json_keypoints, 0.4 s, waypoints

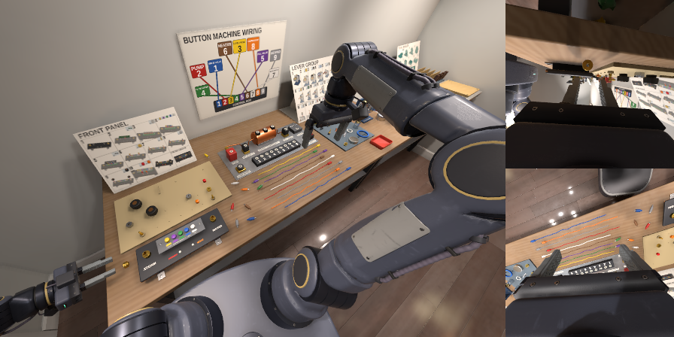R 380 -365 356, 0 0 -100, 0 100 0, 110. L 315 402 51, 34 -84 -42, 93 37 0, 36. Base. Camera 45 -23 704, 62 -20 -75, -31 -95 0
{"right": {"points": [380.5, -365.4, 475.7, 380.2, -430.2, 355.6, 380.3, -300.2, 355.8]}, "left": {"points": [274.2, 503.2, 101.7, 340.9, 412.8, 51.2, 289.2, 391.9, 50.9]}, "base": [0.0, 0.0, 0.000]}

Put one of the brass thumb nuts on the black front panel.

{"right": {"points": [380.7, -365.1, 475.7, 380.6, -430.0, 355.6, 380.6, -300.0, 355.7]}, "left": {"points": [282.6, 511.6, 69.1, 339.5, 410.4, 27.8, 285.8, 395.5, 27.9]}, "base": [-0.1, -0.2, 0.000]}
